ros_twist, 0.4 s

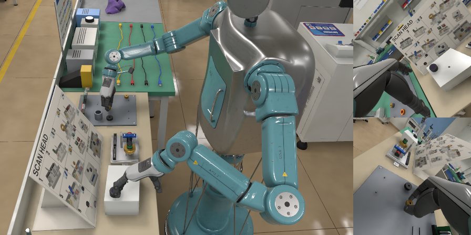R 493 -275 832, 0 0 -100, 40 92 0, 6, tips 15 32 124, 15 62 125, 7 44 67. L 414 317 987, 1 0 -100, -100 6 -1, 96, tips 15 12 123, 21 -106 124, 4 -107 125. Base. Camera 479 917 1775, -19 -74 -64, -98 17 9

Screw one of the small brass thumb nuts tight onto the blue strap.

right_twist: {linear: {x: -0.023, y: 0.085, z: 0.105}, angular: {x: 0.01, y: 0.00, z: -0.26}}
right_gripper: {position: 0.000}
right_thumb: {thumb_x: 0.000, thumb_y: 0.000, thumb_z: 0.000}
right_index: {index_x: 0.000, index_y: 0.000, index_z: 0.000}
right_middle: {middle_x: 0.000, middle_y: 0.003, middle_z: -0.005}
left_twist: {linear: {x: 0.000, y: 0.000, z: 0.000}, angular: {x: 0.00, y: 0.00, z: 0.00}}
left_gripper: {position: 0.096}
left_thumb: {thumb_x: 0.000, thumb_y: 0.000, thumb_z: 0.000}
left_index: {index_x: 0.000, index_y: 0.000, index_z: 0.000}
left_middle: {middle_x: 0.000, middle_y: 0.000, middle_z: 0.000}
cmd_vel: {linear: {x: 0.000, y: 0.000}, angular: {z: 0.000}}
